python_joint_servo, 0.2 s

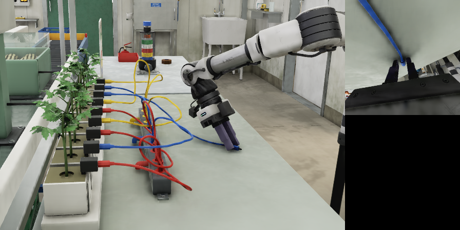R joints -31 101 113 100 78 100 -6, 667 -18 16, -31 49 -82, -85 -53 0, 22. Torso joints 666. Base. Camera 1233 958 432, -35 -89 -29, -93 36 2
arm.servo_j([-0.540, 1.769, 1.980, 1.737, 1.362, 1.751, -0.104])
arm.gripper.move(0.022)
torso.move(0.666)
base.move(0.000, 0.000, 0.000)

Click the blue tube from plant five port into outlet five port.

arm.gripper.move(0.000)
